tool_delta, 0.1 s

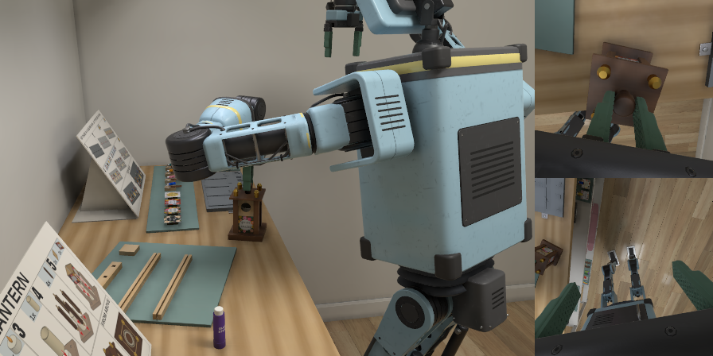R 229 88 1487, 0 100 0, 80 0 60, 110. L -48 428 1235, -1 100 1, 15 -1 99, 23. Base. Camera 578, 0 31 95, 100 -1 0

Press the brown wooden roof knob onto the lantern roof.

R501500499500500500500 L500499501500500500477 B500500500
